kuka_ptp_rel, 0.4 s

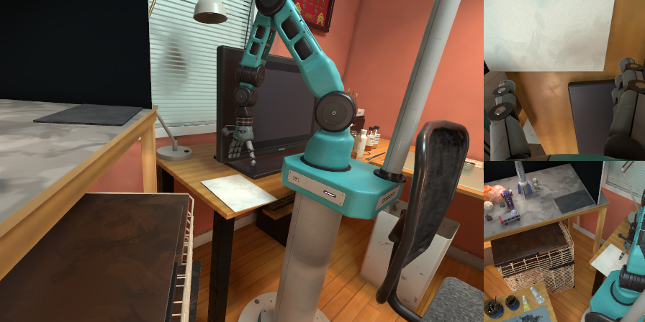R joints 68 34 141 -3 10 28, 148 -265 106, 2 10 -99, -9 -99 -10, 106, tips 0 -64 122, 19 62 123, 0 62 123, -19 62 123. Camera 735 373 405, -63 -69 -34, -76 65 9

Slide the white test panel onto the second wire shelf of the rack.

PTP_REL {A1 1.58, A2 3.98, A3 -0.56, A4 0.16, A5 -3.32, A6 -1.78}
